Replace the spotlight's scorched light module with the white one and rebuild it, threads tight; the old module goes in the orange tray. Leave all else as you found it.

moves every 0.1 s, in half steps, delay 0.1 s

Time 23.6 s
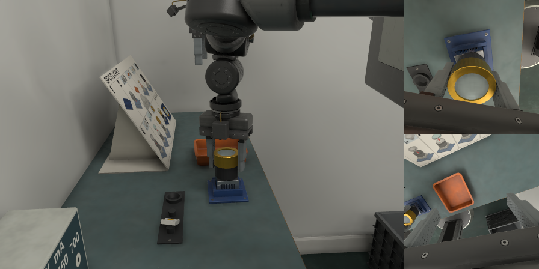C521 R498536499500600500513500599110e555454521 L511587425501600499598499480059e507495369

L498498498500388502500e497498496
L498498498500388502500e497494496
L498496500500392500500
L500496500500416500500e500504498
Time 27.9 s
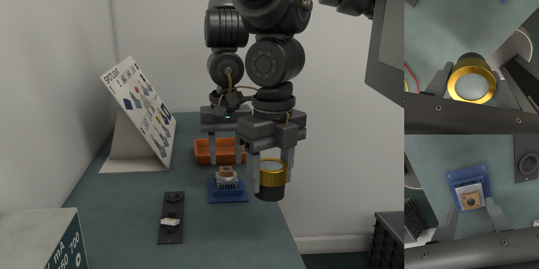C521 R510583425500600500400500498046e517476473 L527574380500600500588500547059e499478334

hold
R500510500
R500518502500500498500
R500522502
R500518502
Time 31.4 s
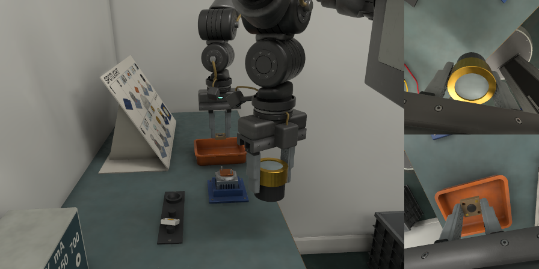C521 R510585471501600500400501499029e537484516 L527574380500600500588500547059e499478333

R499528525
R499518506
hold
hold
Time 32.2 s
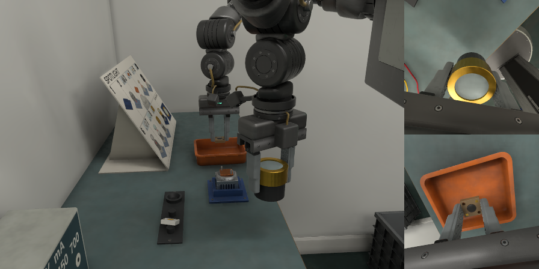C521 R509590476500600500400500499029e538488518 L527574380500600500588500547059e499478334

R500548500
R500550500
R502538500
R500524500500500500511
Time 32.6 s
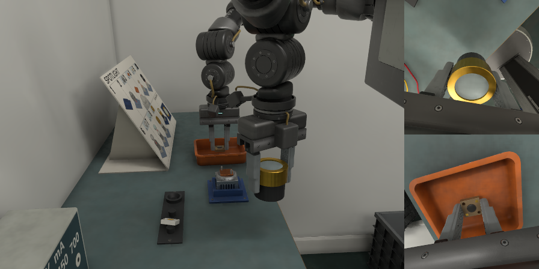C521 R509599476500600500400500499029e536495517 L527574380500600500588500547059e499478334

R500510500
hold
hold
R502500500
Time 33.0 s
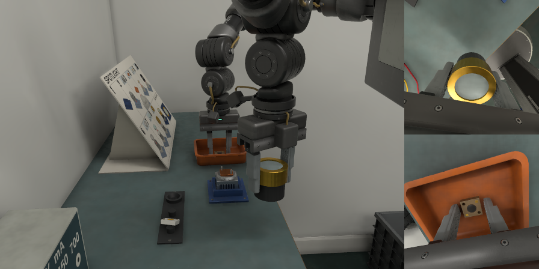C521 R509601476500600500400500499040e536496517 L527574380500600500588500547059e499478334

hold
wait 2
R500480500
R500460500500500500506
R497440495
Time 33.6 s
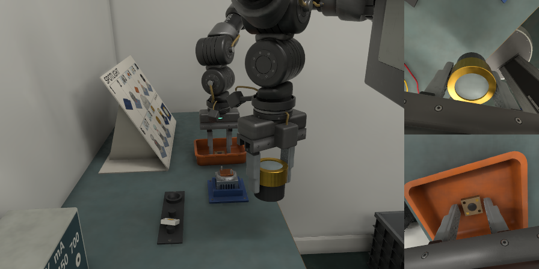C521 R509597476500600500400500499040e537493518 L527574380500600500588500547059e499478334

R492434483498500500500e501452496
R477444460494504501500e491460486
R466462435490506502500e478480470
R454482415486508503500e467500460
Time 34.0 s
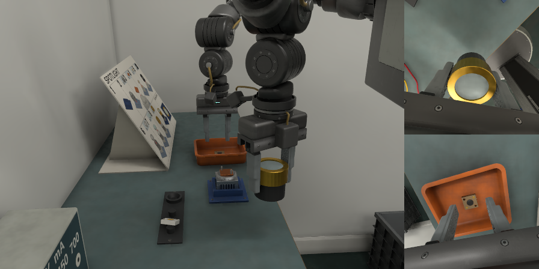C521 R506587469499600497400499501046e535486515 L527574380500600500588500547059e499478334

R448494405484510503500e461510451
R447500403484510503500e461516447
R447500401484510503500e462518444
R449500400485510505500e467520448
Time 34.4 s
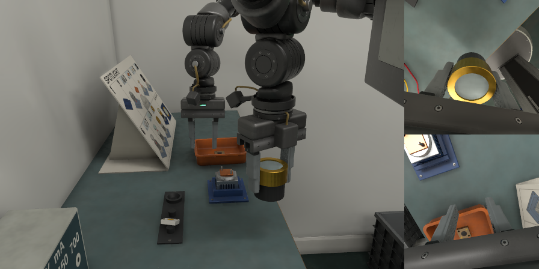C521 R495586449496599486400498508046e527489504 L527574380500600500588500547059e499478334

R451500400482510504500e469520447
R457500399482508504500
R462498393484508503500
R476502393484510503500
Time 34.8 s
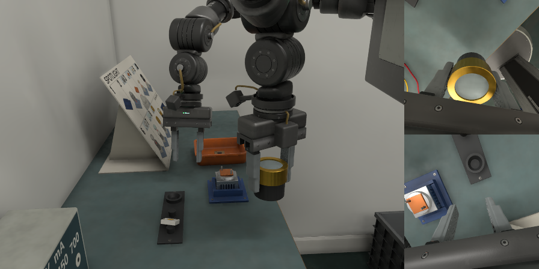C521 R486586428493597475401497515046e521493492 L527575380500600500588500547059e498478334

R481498388484510503500
R486502391484510501500e478524441
R486506393484508501500e481524438
R487516407484508503500
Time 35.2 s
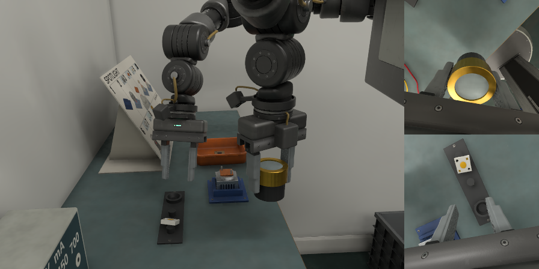C521 R482587406491593466402498522046e517499480 L527575380500600500588500547059e499479334

R488524423486506503500
R492530453492504500500
R496524478496502501500
R498514492
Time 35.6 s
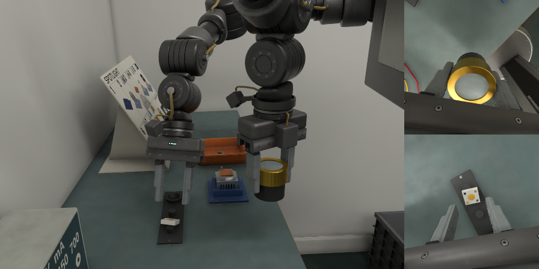C521 R480592395489591460403499525046e515505473 L527574380500600500588500547059e499478333

hold
hold
hold
R499514494496500501500
R498528488494500501500
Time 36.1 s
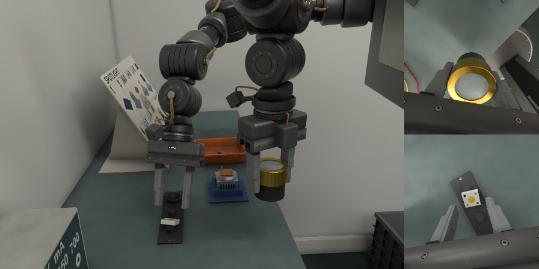C521 R480592394488591460403498525046e515507473 L527574380500600500588500547059e499479333

R498532488494500499500
R496524489
R498518490498500500500
R498514490
